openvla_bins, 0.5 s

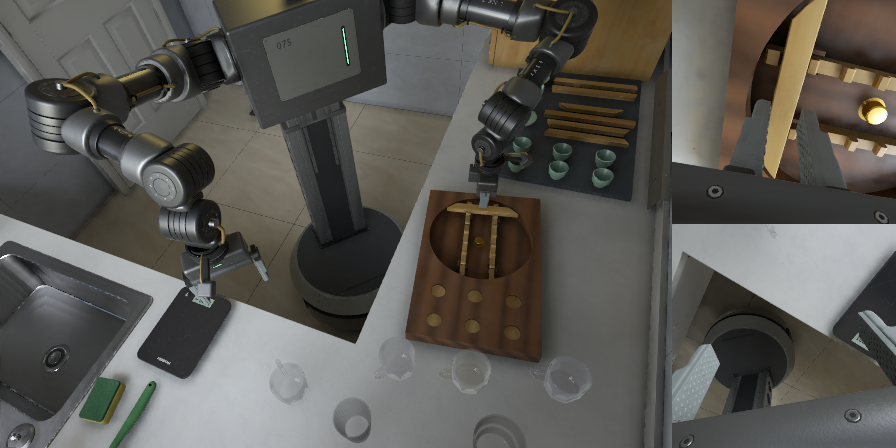R -197 119 862, 16 61 78, -92 37 -10, 110. L 391 -66 1166, 16 61 78, -25 79 -56, 22. Base. Camera 1010, -16 -61 -78

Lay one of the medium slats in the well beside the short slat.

128 128 128 128 128 128 255 191 74 134 129 134 135 73 128 128 128
